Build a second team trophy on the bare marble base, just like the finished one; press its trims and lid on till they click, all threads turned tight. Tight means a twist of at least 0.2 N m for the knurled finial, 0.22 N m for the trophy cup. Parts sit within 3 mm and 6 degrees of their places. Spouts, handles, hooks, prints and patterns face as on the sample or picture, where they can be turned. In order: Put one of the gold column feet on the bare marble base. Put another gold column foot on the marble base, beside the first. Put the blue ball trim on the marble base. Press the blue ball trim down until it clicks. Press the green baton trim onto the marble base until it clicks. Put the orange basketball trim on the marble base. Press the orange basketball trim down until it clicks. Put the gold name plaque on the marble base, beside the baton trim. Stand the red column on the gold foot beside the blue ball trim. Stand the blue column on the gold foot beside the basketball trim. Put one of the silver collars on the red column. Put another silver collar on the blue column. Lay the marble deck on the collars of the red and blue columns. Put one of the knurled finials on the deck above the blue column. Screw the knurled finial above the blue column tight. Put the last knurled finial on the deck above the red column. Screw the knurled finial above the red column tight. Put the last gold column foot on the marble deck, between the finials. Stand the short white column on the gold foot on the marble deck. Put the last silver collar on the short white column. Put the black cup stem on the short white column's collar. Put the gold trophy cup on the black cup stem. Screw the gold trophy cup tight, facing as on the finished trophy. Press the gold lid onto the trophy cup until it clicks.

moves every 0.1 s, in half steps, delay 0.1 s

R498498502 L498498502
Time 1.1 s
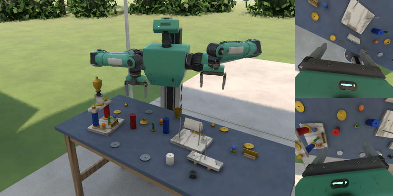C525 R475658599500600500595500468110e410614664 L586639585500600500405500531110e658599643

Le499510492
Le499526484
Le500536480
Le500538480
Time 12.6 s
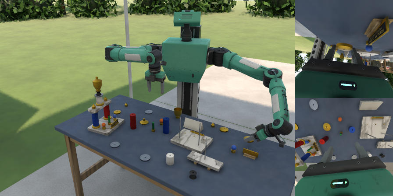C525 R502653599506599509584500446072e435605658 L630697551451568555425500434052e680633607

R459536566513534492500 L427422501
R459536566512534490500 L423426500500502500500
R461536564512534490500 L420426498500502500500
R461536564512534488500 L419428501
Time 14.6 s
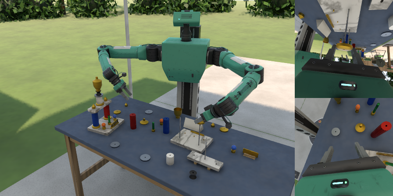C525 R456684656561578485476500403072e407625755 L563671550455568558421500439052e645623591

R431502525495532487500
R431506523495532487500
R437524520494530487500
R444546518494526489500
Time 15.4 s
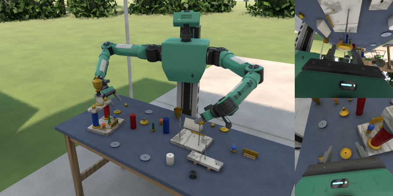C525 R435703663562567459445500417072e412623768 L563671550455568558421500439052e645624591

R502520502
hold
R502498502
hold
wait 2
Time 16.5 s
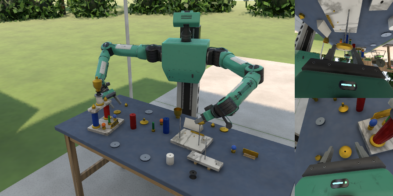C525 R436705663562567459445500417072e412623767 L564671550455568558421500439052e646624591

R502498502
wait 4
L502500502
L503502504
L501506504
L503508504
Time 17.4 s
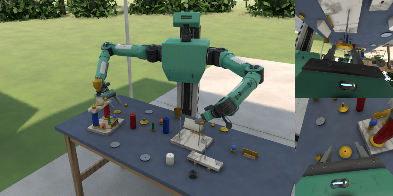C525 R436705663562567459445500417072e412623767 L564672550455568558421500439052e646624591

L502508502
L502508502
L502508502
L502506502
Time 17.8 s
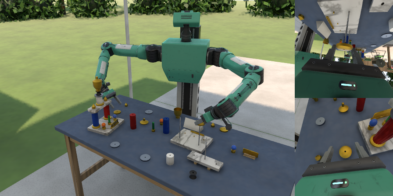C525 R436705663562567459445500417072e412623767 L564674550455568558421500439052e646625591

L502504502
hold
L502500502
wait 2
R502514502 L502516502
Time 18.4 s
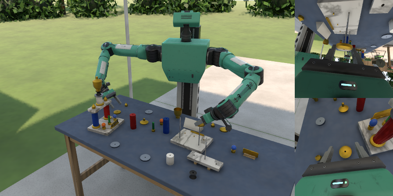C525 R436705663562567459445500417072e412623767 L564675550455568558421500439052e646626591

R503532504 L502534502
R503544504 L502554500
R502546502 L502576500e481532497
R502536500 L502570500e482528499
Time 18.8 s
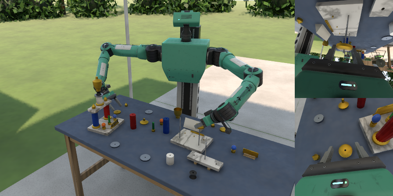C525 R436712664562567459445500417072e410624763 L564684550455567558421500439052e644631591

R502522502 L504566501
R501510504 L504570501
R502500502 L502566502
L502562502
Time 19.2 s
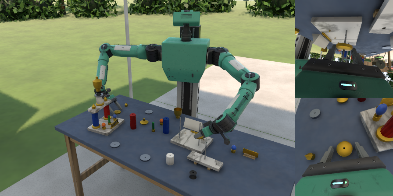C525 R436717664562567459445500417072e409625761 L564699550455567558421500439052e640638591

L502554502
L502536502
L502520502
hold
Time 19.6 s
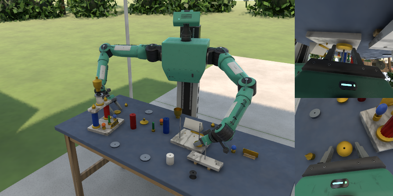C525 R436717664562567459445500417072e409625761 L564709549454567558421500439052e638643591

hold
R502498502500500500460 L502498502500500500516
R502498502500500500460
R502498502500500500460
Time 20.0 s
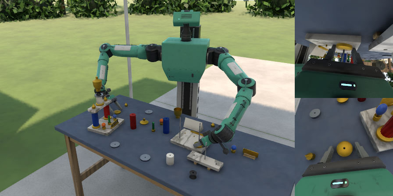C525 R436717664562567459445500417053e409625761 L564710549455567558421500438068e638644592

R502498500500500500490
R500498500500500500490
R500498502500500500490
R502498502
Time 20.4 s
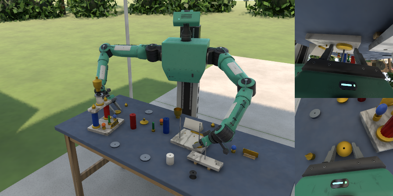C525 R436717664562567459445500417052e409625761 L564710549455567558421500438068e638644592

hold
hold
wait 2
R502480502 L510486490
R502458502 L520472478
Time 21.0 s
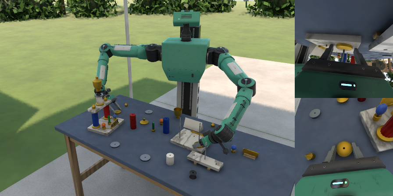C525 R436714664562567459445500417052e409624761 L565708548455567558421500438068e638643591

R504436499e512496530 L531460468e485480495
R508420497 L534454463
R516406487498496502500 L529448468498500500500
R527402479500494500500 L525452481496500499500
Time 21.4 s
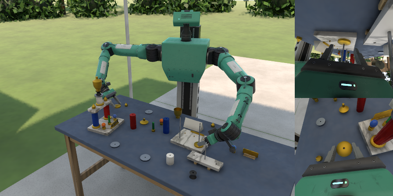C525 R437699663562567459446499416052e412623768 L570700541454568558421500438068e636639590

R540406466500492500500 L527466493491502494500
R551418456500490500500 L535482500486506490476
R561432446500488500500 L545498500479506486500
R570444440500488498500 L555508500474508482500e546466506
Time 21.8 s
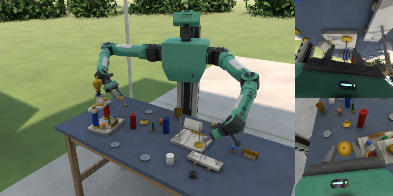C525 R447682653564568464452500412052e410623763 L577695540461576551419499441044e644633591

R577454435498486498500 L559510499472508481500e546460508
R577462433498486500500 L559508499472508481500e547468512
R577468433500486500500 L557506500472508481500e548472516
R581470432500484500500 L559506499472508481500e545472514
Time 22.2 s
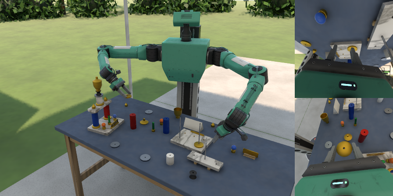C525 R463673638568567471461500408052e405625744 L590698540476590536416499446044e655625594

R579478432498484500500 L558504497470508483500e541470515
R579482432498486500500 L557502498470508483500e542472519
R581484432500486498500e504500381 L557500498470508483500
R579488431500486500500 L557500498472508483500
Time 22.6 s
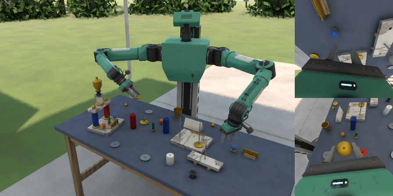C525 R482669621572567481474500403052e404626719 L603699538492599513412499452044e666618598

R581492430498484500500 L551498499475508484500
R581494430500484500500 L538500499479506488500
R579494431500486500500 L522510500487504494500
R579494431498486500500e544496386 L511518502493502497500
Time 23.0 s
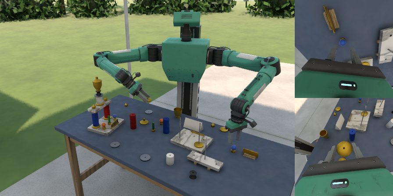C525 R497669607573567488484500401052e410626693 L610700538499600500411499455044e672616602

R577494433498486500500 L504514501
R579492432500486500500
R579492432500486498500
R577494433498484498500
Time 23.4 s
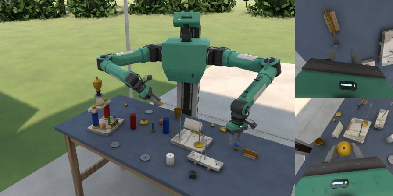C525 R514668591574567497495500400052e422626670 L611702538500600499410499455044e672617602

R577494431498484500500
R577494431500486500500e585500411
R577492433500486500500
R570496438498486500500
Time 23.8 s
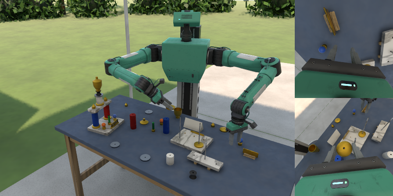C525 R531666576574567506507500400052e440626651 L611702538499600500410499455044e672616602

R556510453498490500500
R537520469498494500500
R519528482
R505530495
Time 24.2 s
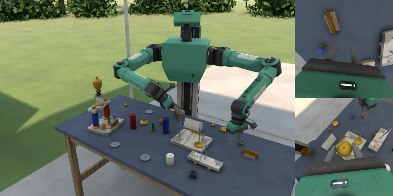C525 R540672567573567510513500401052e453629642 L611702538499600500410499455044e672616602

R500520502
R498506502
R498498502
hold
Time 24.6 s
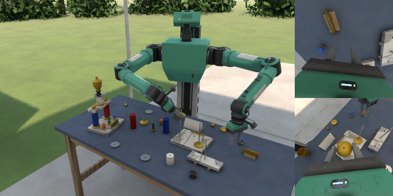C525 R540674567573567509513499401052e453631642 L611702538499600500411499455044e672616602

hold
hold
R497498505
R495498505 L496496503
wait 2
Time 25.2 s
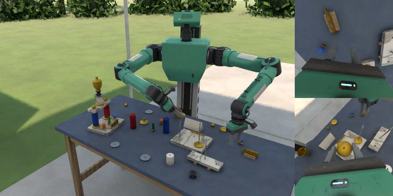C525 R540674568573567509513499401052e452631643 L611702538499600500411499455044e672616602

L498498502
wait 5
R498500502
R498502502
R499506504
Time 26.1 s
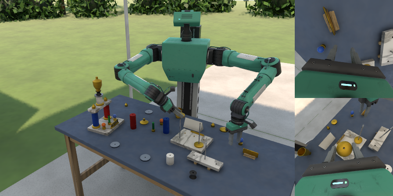C525 R540674568573567509513500401052e452631642 L610702538499600500410499455044e672616602

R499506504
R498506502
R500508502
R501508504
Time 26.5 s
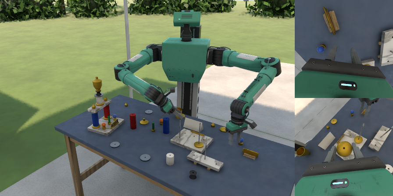C525 R540676568573567509513499401052e453632643 L610702538499600500410499455044e672616602

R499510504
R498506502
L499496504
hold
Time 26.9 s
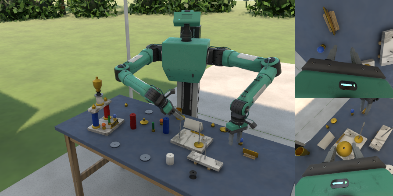C525 R540678568573567509513500401052e453633643 L610702538499600500411499455044e672616602

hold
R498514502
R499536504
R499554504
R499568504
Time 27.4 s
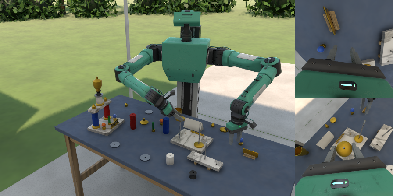C525 R540682568573567509513499401052e453637643 L611702538499600500411499455044e672616602

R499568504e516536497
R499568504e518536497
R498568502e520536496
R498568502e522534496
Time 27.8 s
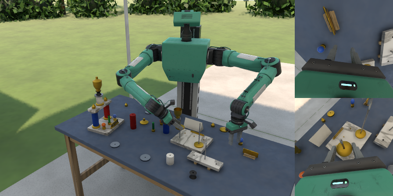C525 R540699568573567509513499401052e456645643 L610702538499600500411499455044e672616602

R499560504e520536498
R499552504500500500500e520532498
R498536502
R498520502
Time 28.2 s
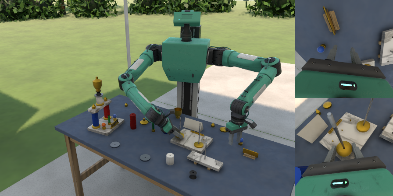C525 R540711568573567510513500401052e459651643 L610702538499600500411499455044e672616602

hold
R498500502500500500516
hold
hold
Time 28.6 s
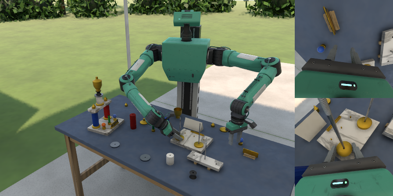C525 R540712568573567510514500401066e459651643 L610702538499600500410499455044e672616602

hold
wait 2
R484484501 L501482506
R467470500 L506470513500504500500
R453458497 L519474527500510500500
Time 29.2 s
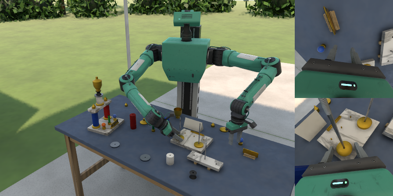C525 R537710567573567510513500401068e457650644 L611700538499600500410499456044e674615603

R446452496 L534490540500516500500
R449458497499506504500 L547502556500522500500
R458472502498514509466 L555504565500526500500
R460482505499520514500 L550502562500524500500e550498542
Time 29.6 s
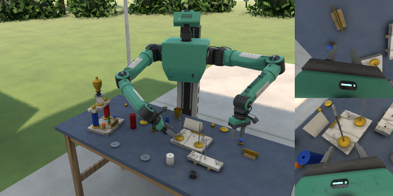C525 R527702567572569507510500401064e449644647 L619699548499600500405499468044e686616611

R459486508499526518500 L537500548500518498500e534498530
R455486508499530518500 L519508527502510498500
R453488509502530520500 L506518511
R453488509504530520500 L500514502
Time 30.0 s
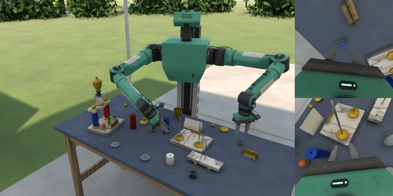C525 R518699568562578493490499400034e440635652 L626701556500600500402500479044e691616616

R455486508504530520500
R457486512504530520500
R458486516506530519500e489442508 Le495502495
R463486519508530519500 L498498502
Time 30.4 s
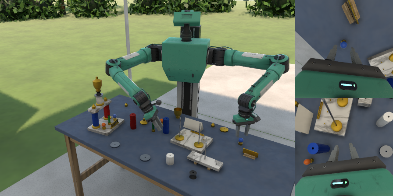C525 R508696570546587483466499406034e435623655 L626702556500600500402500479044e691616616

R468488522508530519500
R473490527510530519500
R477490531512530518500
R482490536512530518500
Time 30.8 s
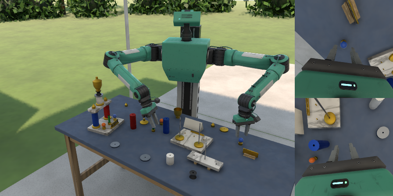C525 R502694574531593480448499415034e435611657 L626702556500600500402500479044e691617616

R487490541513530516500
R492490544513530516500
R494492546515530516500
R496492545515530514500
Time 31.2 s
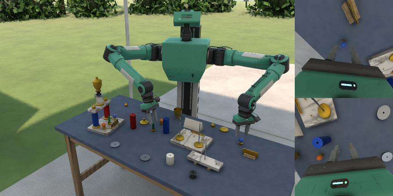C525 R500693583515598484430499429034e437601657 L626702556500600500402500479044e691617616

R497492547517530513500e523466492
R496492545516528511500
R498494543516528511500
R499508537514522508500
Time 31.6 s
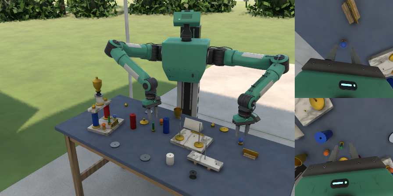C525 R499691593502600495415500448034e440595656 L626702556500600500402500479044e691617616

R499520527509516506500
R497530517507510503500
R498532509
R498520502
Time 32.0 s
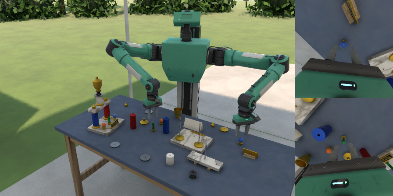C525 R499697597500600500411500455034e442597654 L626702556500600500402500479044e691617616

hold
R500498502
hold
hold
